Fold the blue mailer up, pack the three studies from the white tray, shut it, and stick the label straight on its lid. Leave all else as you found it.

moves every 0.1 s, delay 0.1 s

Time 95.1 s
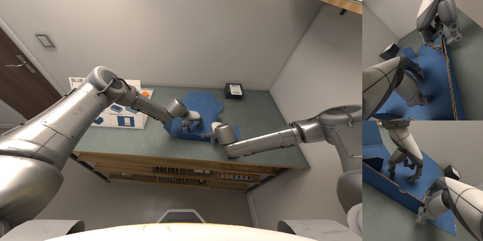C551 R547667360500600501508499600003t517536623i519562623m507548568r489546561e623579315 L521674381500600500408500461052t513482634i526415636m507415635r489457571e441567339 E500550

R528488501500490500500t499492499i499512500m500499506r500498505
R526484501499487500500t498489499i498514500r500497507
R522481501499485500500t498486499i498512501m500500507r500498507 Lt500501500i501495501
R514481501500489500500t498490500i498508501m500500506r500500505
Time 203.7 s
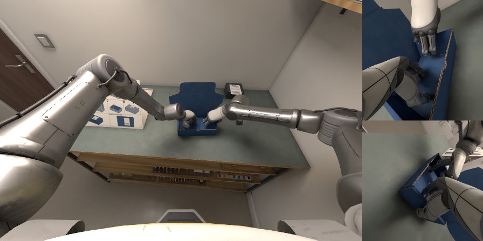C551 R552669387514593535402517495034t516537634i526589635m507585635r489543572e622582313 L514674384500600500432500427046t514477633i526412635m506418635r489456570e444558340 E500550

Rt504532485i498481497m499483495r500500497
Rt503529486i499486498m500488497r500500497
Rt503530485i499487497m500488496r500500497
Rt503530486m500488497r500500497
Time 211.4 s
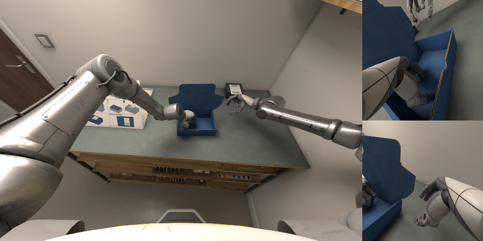C551 R574649403450586511479475595051t513517634i526585635m507585636r489543571e637582297 L513674384499600500432500427047t514479633i526414635m506419635r489456570e444558340 E500550

R474500491
R488500479501501499500
R496501474500502500500
R495503471500503500500
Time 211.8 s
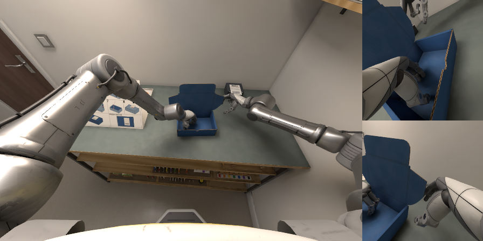C551 R565649401451586512480475595051t513517634i526585635m507585636r489543571e634592294 L514674384499600500432500427047t514479633i526414635m506419635r489456570e444558340 E500550

R490503473501503500500
R484502478502503501500
R477501484505503501500i500496500
R473501489510503501500
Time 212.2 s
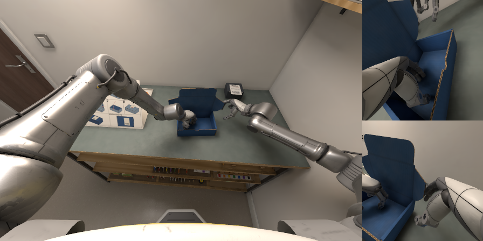C551 R562650391452586516485474595052t513517634i525587635m507585636r489543571e634603283 L513674384499600500432500427047t514480633i526414635m506419635r489456570e444558340 E500550

R471501495513503502500i501497500
R470501501515503502500
R471502507515503501500i502500500
R473503511513503501500
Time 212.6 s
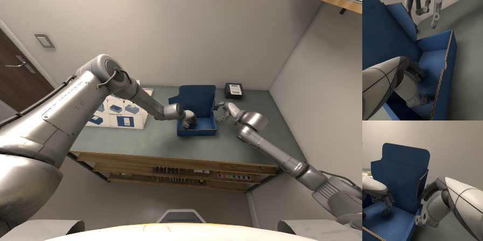C551 R552649389451581533491458590050t513517634i525582635m507585636r489543571e622623273 L513674384499600500432500427047t514480633i526414635m506419635r489456570e444558340 E500550

R476504514512503501500i502503501
R480505516510503501500
R485505516507502500500i501504501
R489504514i500503500
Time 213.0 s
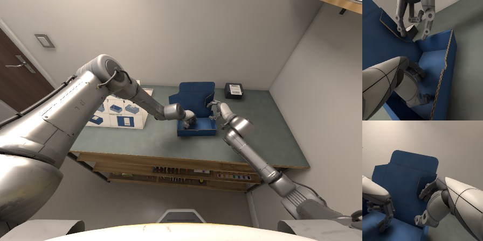C551 R544650395452573548497443582050t513517634i526583636m507584635r489543571e604636271 L513674385499600500432500427047t514479633i526414635m506419635r489456570e444559340 E500550

R492503512
R494502509i499501499m500502500
R496501506i499499500
Ri499499500m500505501
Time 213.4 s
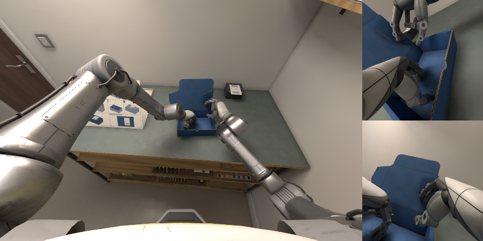C551 R541651400453572551498441581050t513517634i526585636m507581634r489543571e598638273 L513674385499600500432500427047t514479633i526414635m506419635r489456570e444559340 E500550

R499500497
R502498488499498500500m500507502
R510496481495497500500
R519494478489496499500m500505501
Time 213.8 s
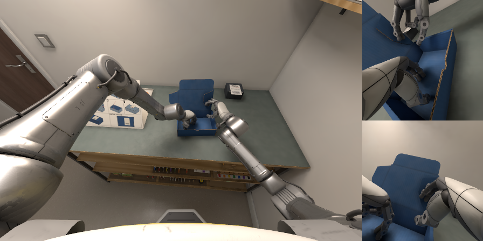C551 R542651398452572551497441581050t513517634i525585636m507584635r489543571e600638272 L514674384500600500432500427047t514479633i526414635m506418635r489456570e445559340 E500550

R526495481484495499500
R530497487481494499500m500498500
R526498492484495499500m500497499e551446520
R513499496492497499500e527467513
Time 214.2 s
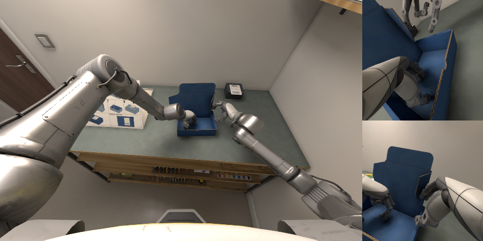C551 R552650390451581533492458591052t513517634i525584636m507588636r489543571e622623274 L513674385499600500432500427047t514479633i526414635m506418635r489456570e444559340 E500550

Re509487507
R499499500
hold
hold
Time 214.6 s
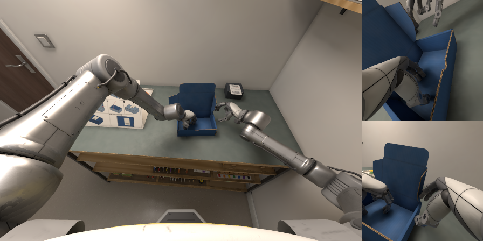C551 R556650388451583526489465593051t513517634i525584636m507585635r489543571e629614276 L513674384499600500432500427047t514479633i526414635m506419635r489456570e444558340 E500550

R499500500
hold
R500499492499497497500 L498506496
R501498478499492493500 L498496496
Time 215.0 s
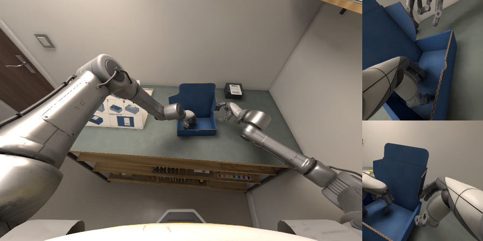C551 R556650388451583525488465593051t513517634i525584636m507585635r489543571e629614276 L513674384499600500432500427047t514479633i526414635m506418635r489456570e444558340 E500550

R500497470498488490500 L498481496
R497497470498486488500e515476504 L499462497t500502500i500501500m500498500r500500501e503463501
R490496478498485488500e514465519 L494453498500499498500e495458500
R480497491498485488500e506461536 L485455499500496495500e477467497
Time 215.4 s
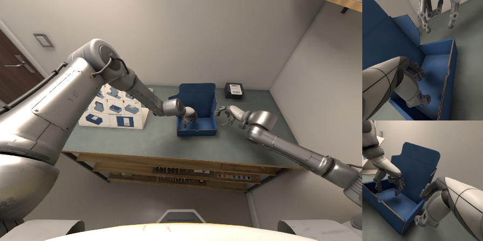C551 R556649375461591516467470590051t513517634i525584636m507585635r489543571e637605274 L513663383499600500432499427051t513482634i526415635m507416635r489456571e444549339 E500550

R475498504497486487500e496466545 L473466503500492492500e456486497
R472499508497486487500 L464482505499489489500e440509494
R471498508498485487500 L458494504499487487500e435524490
R472497507498485488500 L457497503500486486500
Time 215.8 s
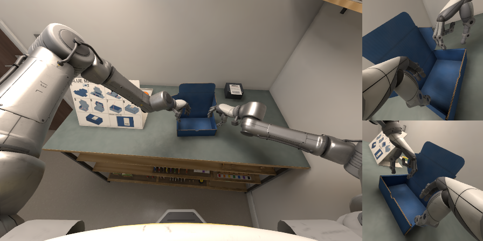C551 R546649376476597507445481581051t513517634i525584636m507585635r489543571e636592290 L502652384512599500442507419052t513483634i526415635m506415635r489456571e427541338 E500550

R474500506498486488500 L459496502501486486500
R474507506498486488500 L459496502501486486500
R477518508498488490500 L458497503501486486500e446536472
R482531509499492493500 L458498504501486486500
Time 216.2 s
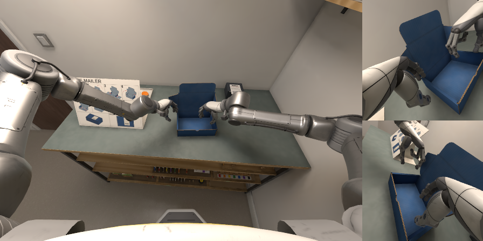C551 R536652379493600501426494567051t513517634i525584636m507585635r489543571e628583307 L486650385531595506463518409052t513483634i526415635m506415635r489456571e401552329 E500550

R487538508499495495500 L461498509501486486500e456543465
R491539507500496496500 L466498517501487487500
R494533505 L479499526500491490500
R497525501500499499500 L499500534
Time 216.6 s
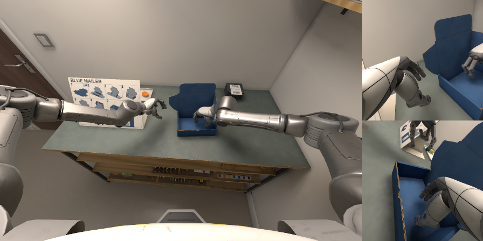C551 R532668383501600499421501561051t513517634i525584636m507585635r489543571e617589314 L472649391546588514485524404052t513483634i526415635m506415635r489456571e384567316 E500550

R500519499 L518499528501498499500
R501515500 L531498510501499500500
R502512498 L528499492501499500500e517496513
Ri500503501m500501501 L514500480
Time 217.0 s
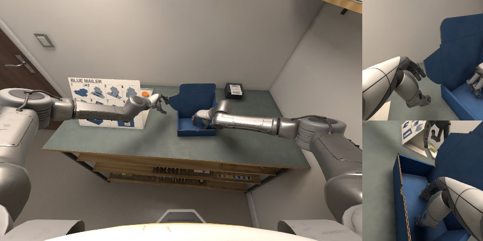C551 R530674384500600500420500561050t513517634i526582635m507584635r489543571e613593315 L480649400548586515487524404052t513483634i526415635m506415635r489456571e390572320 E500550

Ri500503501 L505501475500498500500
Rt500499500i500503501 L504503473500497500500i500501500
Ri500504501 L509503475500496500500
Ri500505501 L516501479501496500500i500504500
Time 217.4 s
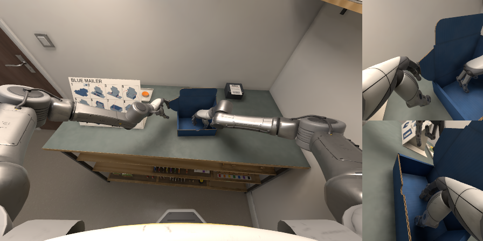C551 R530673385500600500420500561050t513517634i526581635m507583635r489543571e613593316 L483649390547586518491525404053t513483634i526412635m506415635r489456571e390570321 E500550

Ri500506501m500502501 L522501484505497500500i500505500e512508506
Ri500507501 L526501490510497500500i500505500e517518506
Rm500502501 L529500497513497499500e520524505
Ri500508500m500503501 L529500503514497499500
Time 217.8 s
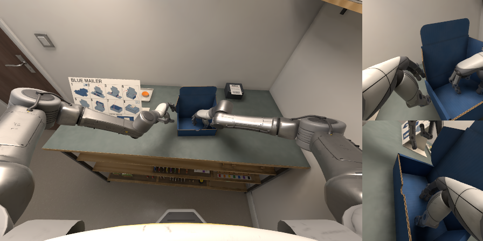C551 R530673385500600500420500560050t513517634i526582635m507584635r489543571e613593316 L491650385546584529497534406051t513483634i525416635m506415635r489456571e394574322 E500550

L527501509514497500500
Ri500508501 L525503513514497500500i501500501
Ri500508501m500502502 L521503516512497500500i502498501e527521504
L517504517510497500500e525516504
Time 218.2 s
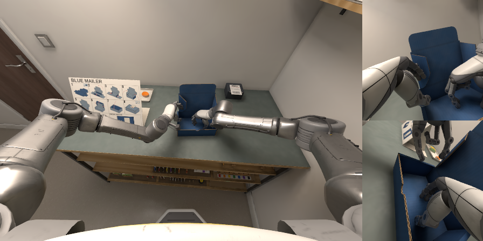C551 R530674385500600500420500560050t513518634i526584635m507584635r489543571e613593316 L501650390544576548502552415050t513483634i525419635m506415635r489456571e403586324 E500550

L512504517507498500500i501496500e520512503
L507504515i501496500e514507503
Rt500499501m500502502 L504502512m501499500e509502503
Ri500508501 L502501508i500499500e506500502
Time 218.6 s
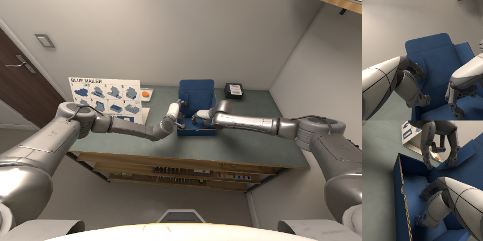C551 R530673385500600501420500560050t513518634i525584635m507585635r489543571e613593316 L505651397543572555504559420051t513483634i526415636m506417635r489456571e411590326 E500550

Rt500498501 L502501505i499500500m501498501
Lm501497501
L499500496m501496501
Ri500506500 L495498487m501495501
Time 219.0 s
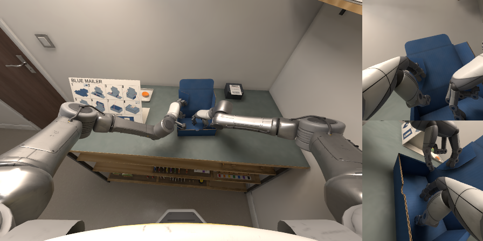C551 R530674385500600500420500561051t513518634i525586636m507584635r489543571e613593316 L506652399543572555504559420050t513483634i526415636m507418635r489456571e413591326 E500550

Ri500505500 L488496481495502500500m500495501
Rt500497500m501503501 L480494477488504500500e470478497
L473494479483505500500m499499500e465468497
Ri501502500 L468497484481505500500m499502500e466467495
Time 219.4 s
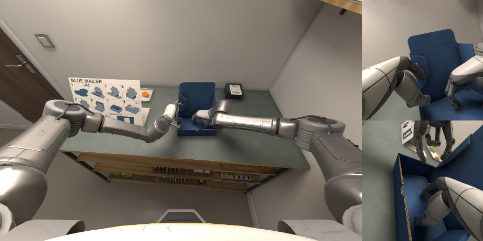C551 R530673385500600500421500561052t513517634i525588635m507584635r489543571e613593316 L500650389545577545501550413053t513483634i526416636m507413636r489456571e405587324 E500550

L468499492482505501500e471466495
Ri501501501 L471499500483505501500e479468497
Ri501500501 L480498504488504501500e487475499
R503512497499500499500m500504502 L491498503494502501500
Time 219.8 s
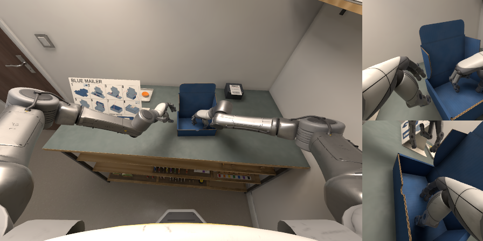C551 R530674385500600500421500561052t513517634i526587635m507584635r489543571e613593316 L487650386547586522495527404052t513483634i526415636m506415636r489456571e393574322 E500550

Ri500500501
Ri500499500
Rt500498500m500505501
hold
Ri500498500 L500500500t499505501i498494501m500509496
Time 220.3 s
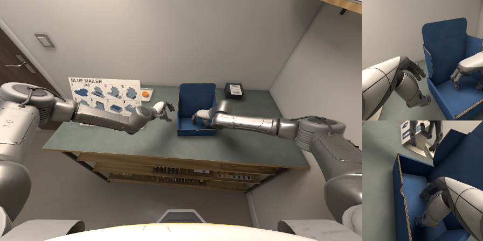C551 R530673385500600501421499561052t513517634i526587636m507584635r489543571e613594315 L486649386546587519493524403052t513483634i526415636m506415636r489456571e391570322 E500550

Rm500506501 Lt497514501i495484501m499528480
Ri500497500 Lt497521500i494480500m499536459
Lt497520499i494483499m500527453
Ri500496500 Lt498515498i495488497m501509470
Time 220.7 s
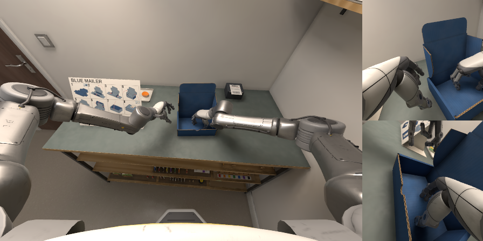C551 R530673385500600500421499561053t513516634i526587635m507584635r489543571e613594315 L486649386546587519493524403058t511495635i521400637m505443615r489456571e391570322 E500550

Rt500499500 Li497493498m501502488
Lm501500494
Ri500495500
R503511496i500498500m500504501 L500499500500499500500t501497500i500506501
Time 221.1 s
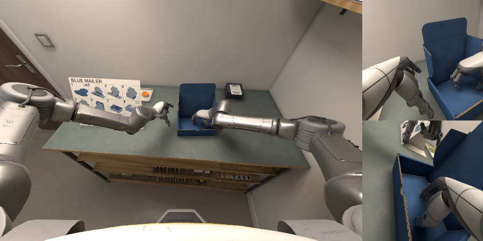C551 R530673385500600500421499561053t513516634i526586635m507585635r489543571e613594315 L486649386546587519493524403074t509510633i517387634m507453584r489456571e391570322 E500550

R503504496t500505500i500497500m500499500 L492493496498496502500t501493501i500509501m500500499
R503494496t500510500i500495500m500496500r500500497 L484485491495493506500t502490501i500511501
R503479494500502499500t501511499i499493500m500494499 L477477487494490509500t502490500i500510500
R503463491501505500500t499497500i499500500m500501500r500500501 L472473484493489511500t502490500i500510500e499449504
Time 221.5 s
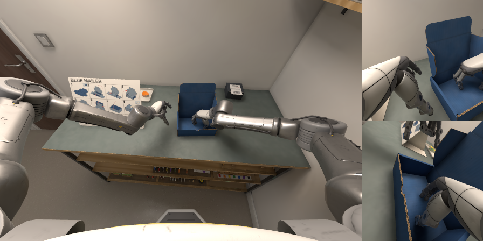C551 R531673384501600499421501561048t514520634i526585635m507584635r489543570e614593314 L482647384542589518498521402063t510503634i517397635m507453580r489456571e390563321 E500550

R505454487501508501500i500502500e509492498 L469472482492488512500t502490500i500510500e502446503
R505453484501510502500e519486491 L469472482492487512500t501495500i500505500
R508459476502513502500 L469473484491487513500t501496500i500503500
R510467469503515502500 L469473485491487513500t500498500i500503500
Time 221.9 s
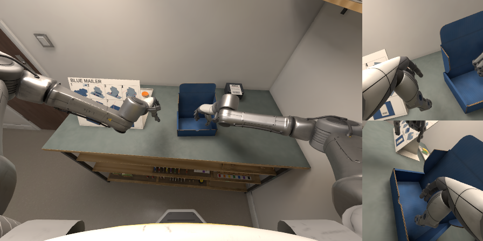C551 R532655380499600501428498569050t513518634i525584635m507585635r489543571e622588310 L469636377526596515513511402045t512492634i517408635m507453580r489456571e389543321 E500550

R511475464503516502500 L470473485491488512500t500491500i500510500m500500498r500500498
R512480463502516502500 L471474485492488512500t500499500i499500500m499500500r501500500e508460495
R510484468502514502500 L475478486493489511500t500499500m500500501e510466497
R508488475502511502500 L481483490494492509500t500503500i500495500m500500501e509475498
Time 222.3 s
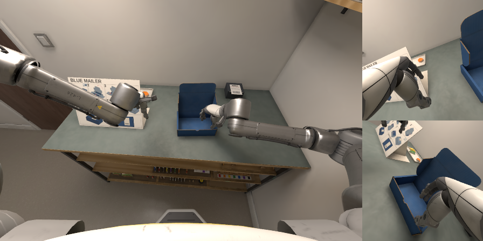C551 R537643366497600506446493584051t513517634i525584635m507585635r489543571e631591299 L455625370508600505530503405036t513486634i516415636m507453579r489456570e389525318 E500550

R504494486501506501500 L489490494496496506500
R501498495 L495496498
hold
hold
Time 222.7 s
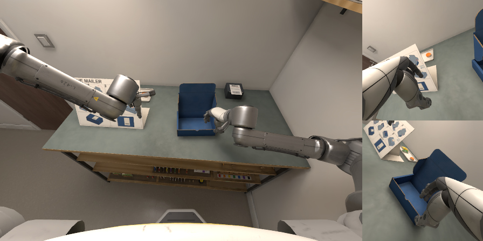C551 R540640360495600509455490589051t513517634i525584635m507585635r489543571e634593294 L450620368500600500537500407041t512489634i516410636m507453580r490456571e391519318 E500550

hold
hold
R500499498
R501500497 L500499498
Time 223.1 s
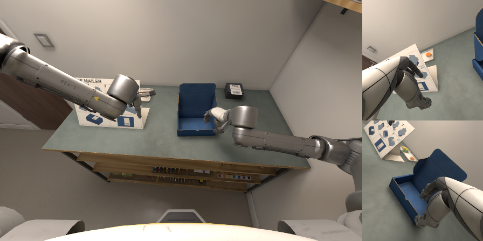C551 R540640359495600508455490589051t513517634i525584635m507585635r489543571e634593294 L450621368499600500537500407042t512489634i516410636m507453580r490456571e391518317 E500550

L500499498
hold
hold
hold
B499503497
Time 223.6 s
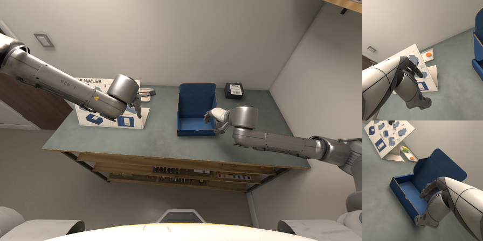C551 R540640359495600508455490589051t513517634i525584635m507585635r489543571e634593293 L450620367499600500537500407042t512489634i516410636m507453580r490456571e391518317 E500550

B497508491
B495514482
B493520474
B491526466
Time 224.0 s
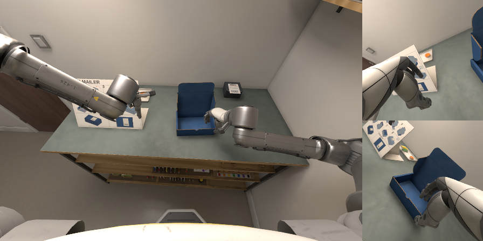C551 R540641359495600508455491589051t513517634i525584635m507585635r489543571e633593293 L450620367499600500537500407042t512489634i516410636m507453580r490456571e390518317 E500550

B489532459
B487538452
B485544445
B484549439
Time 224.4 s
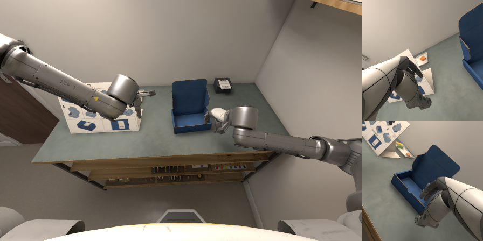C551 R540640359495600508455490589051t513517634i525584635m507585635r489543571e633593293 L449620367499600500537500407042t512489634i516410636m507453580r490456571e390518317 E500550

B483553433
B482556429
B481559425
B481562421
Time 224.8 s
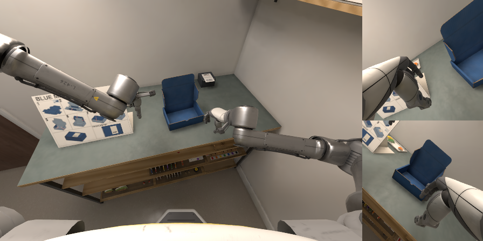C551 R540640359495600508455490589051t513517634i525584635m507585635r489543571e634593294 L450620367499600500537500407042t512489634i516410636m507453580r490456571e391518317 E500550

B481565418
B480566417
B480566417
B480566417
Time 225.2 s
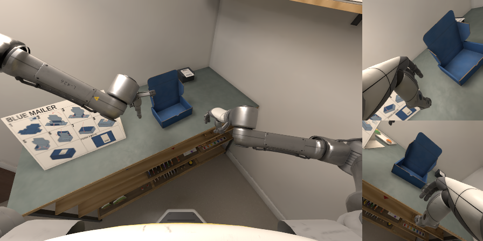C551 R540640359495600508455490589051t513517634i525584635m507585635r489543571e634593294 L450620368499600500537500407042t512489634i516410636m507453580r490456571e391518318 E500550

B480566417
B480565418
B481563421
B482560425
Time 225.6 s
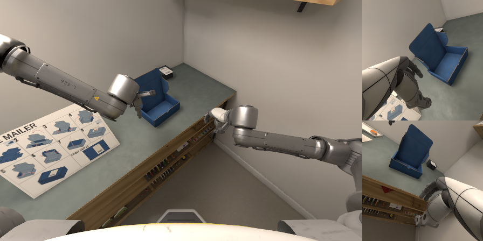C551 R540640359495600508455490589051t513517634i525584635m507585635r489543571e634593294 L450620368499600500537500407042t512489634i516410636m507453580r490456571e391518318 E500550

B482556429
B483553433
B484549438
R500499499 B486544444
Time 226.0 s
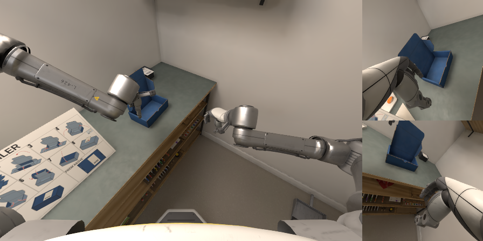C551 R540640359495600508455490589051t513517634i525584635m507585635r489543571e634593294 L450620368499600500537500407042t512489634i516410636m507453580r490456571e391518318 E500550

B487538451
B489532458
B491527466
B493521474
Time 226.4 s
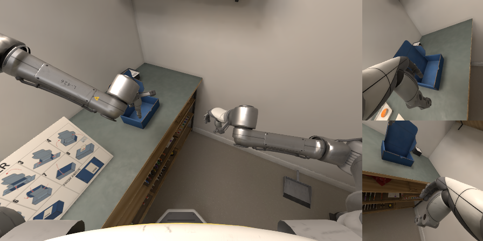C551 R540640359496600508455490589051t513517634i525584635m507585635r489543571e635593294 L450621368499600500537500407042t512489634i516410636m507453580r490456571e392518318 E500550

B494514482
B497508490
hold
hold
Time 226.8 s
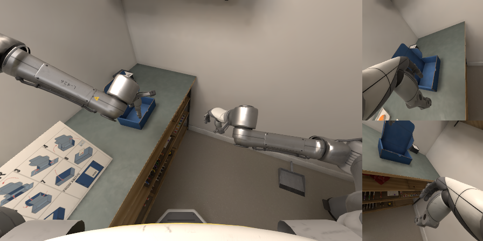C551 R540640359496600508455490589051t513517634i525584635m507585635r489543571e635593294 L450620368499600500537500407042t512489634i516410636m507453580r490456571e392518318 E500550

hold
hold
hold
hold
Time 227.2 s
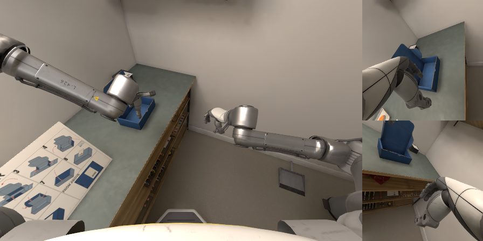C551 R540640359495600508455490589051t513517634i525584635m507585635r489543571e634593293 L450620367499600500537500407042t512489634i516410636m507453580r490456571e391518317 E500550

hold
hold
L485501498
L468502496e468513480
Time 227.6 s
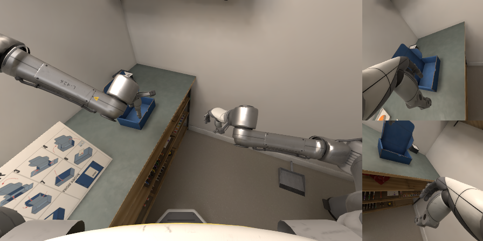C551 R540640359496600508455490589051t513517634i525584635m507585635r489543571e634593293 L450620367499600500537500407042t512489634i516410636m507453580r490456571e391518317 E500550

L454502494
L447503494501499500500
L446504495e462513464
L447503496500499500500e465513462
